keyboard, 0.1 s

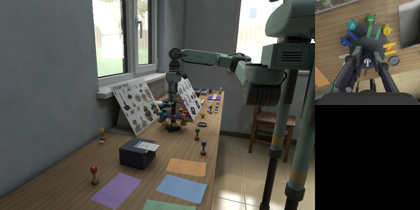R 95 242 1105, 1 100 0, 58 0 81, 24. Base. Camera 436, 0 25 97, 100 0 0

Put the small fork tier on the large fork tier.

> z16
